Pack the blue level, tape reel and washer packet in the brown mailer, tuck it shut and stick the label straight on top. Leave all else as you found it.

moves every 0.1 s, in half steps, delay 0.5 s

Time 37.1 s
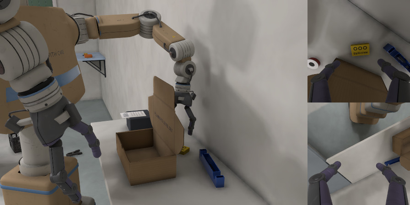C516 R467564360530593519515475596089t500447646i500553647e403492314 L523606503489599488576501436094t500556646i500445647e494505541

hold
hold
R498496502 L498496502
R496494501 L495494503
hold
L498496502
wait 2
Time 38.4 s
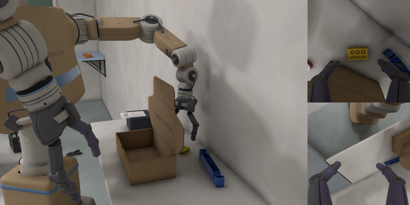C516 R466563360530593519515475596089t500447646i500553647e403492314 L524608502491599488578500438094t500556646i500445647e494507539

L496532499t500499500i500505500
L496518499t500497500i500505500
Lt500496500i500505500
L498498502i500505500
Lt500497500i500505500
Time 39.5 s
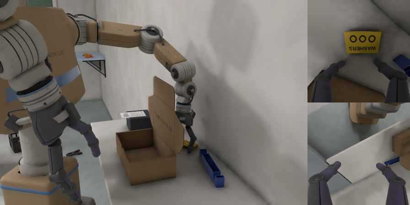C516 R466563360530593519515475596089t500447646i500553647e403492314 L523622502490599488578500438069t500545646i500459647e494518536

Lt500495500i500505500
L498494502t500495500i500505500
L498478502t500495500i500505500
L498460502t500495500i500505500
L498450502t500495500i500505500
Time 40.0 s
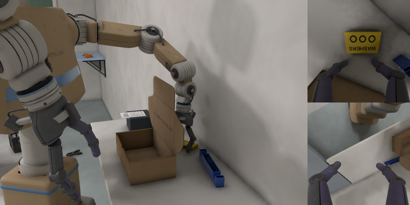C516 R466563360530593519515475596089t500447646i500553647e403492314 L523622502491599488578500438056t500538646i500466647e494518536

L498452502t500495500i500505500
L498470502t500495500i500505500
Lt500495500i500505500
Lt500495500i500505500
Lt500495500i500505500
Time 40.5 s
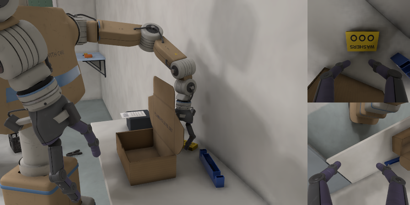C516 R466563360530593519515475596089t500447646i500553647e403492314 L523616502491599488578500438041t500531646i500473647e494513539

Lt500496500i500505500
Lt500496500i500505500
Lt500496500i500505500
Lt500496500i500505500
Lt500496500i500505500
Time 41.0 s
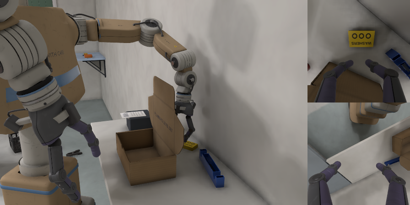C516 R466563360530593519515475596089t500447646i500553647e403492314 L523612502491599488578500438026t500523646i500480647e494511540

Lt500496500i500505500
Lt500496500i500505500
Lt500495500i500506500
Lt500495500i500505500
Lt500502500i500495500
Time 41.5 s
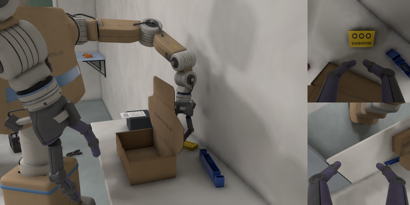C516 R466563360530593519515475596089t500447646i500553647e403492314 L523612502491599488578500438013t500517646i500487647e494511540

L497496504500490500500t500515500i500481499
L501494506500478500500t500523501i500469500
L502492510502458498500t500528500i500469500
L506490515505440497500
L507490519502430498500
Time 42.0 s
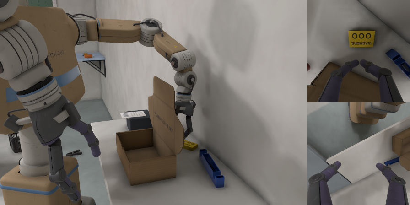C516 R466563360530593519515475596089t500447646i500553647e403492314 L523612502491599488578500438000t500510646i500494647e494511540

L507488521502426498500
L507490519500428498500
L507490517498426498500
L508494513496426497500
L508496511496426497500
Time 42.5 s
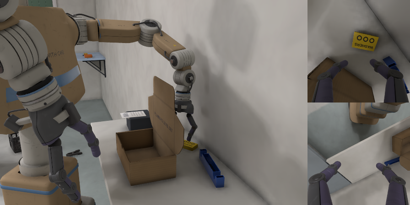C516 R466563360530593519515475596089t500447646i500553647e403492314 L524610504496599488595500468064t500541646i500460647e492512545

L510496512494430499500e497506510
L514494514492430499500
L514494514494442497500
L508496511496460497500
L503496507496478499500
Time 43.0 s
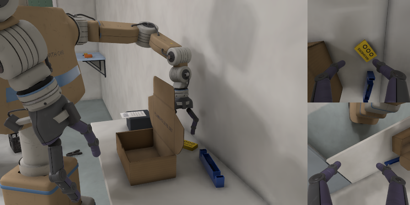C516 R466563360530593519515475596089t500447646i500553647e403492314 L527609508507599487594498534068t500543646i500458647e489514553

hold
L498498500500500500500
L498498500
Lt500496500i500504500
L500510502t500495500i500505500
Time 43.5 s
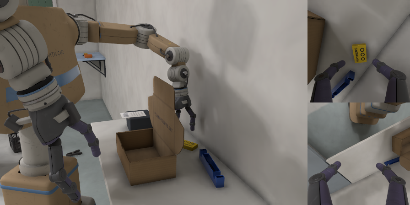C516 R466563360530593519515475596089t500447646i500553647e403492314 L531608511514598488566500575068t500543646i500458647e487515556

L502526500t500495500i500505500
L504542499t500495500i500505500
L504550499t500495500i500505500
L502546498t500495500i500505500
L502536498t500495500i500505500
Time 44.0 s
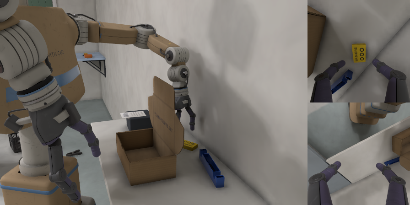C516 R466563360530593519515475596089t500447646i500553647e403492314 L531608511514598488565500576065t500541646i500459647e487516555

L500520500t500495500i500505500
Lt500495500i500505500
Lt500495500i500505500
L498496500t500499500i500501500
Lt500495499i500509498
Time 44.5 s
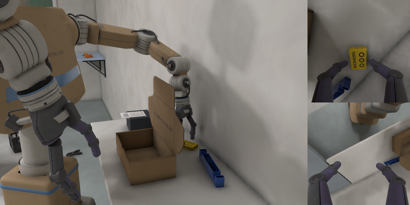C516 R467563360530593519515475596089t500447646i500553647e403492314 L532620511514598488565500576050t500533646i500467647e488523551

Lt500488496i500519494
Lt500483494i500526491
Li500524492
Lt500483495i500525492
hold
hold
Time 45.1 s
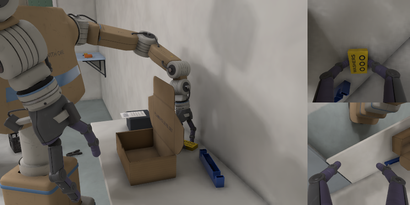C516 R466563360530593519515475596089t500447646i500553647e403492314 L532622510514598488565500576040t500528646i500472646e488523551

hold
L498482502
L498462502
L498450502
L498450500
L498466500
hold
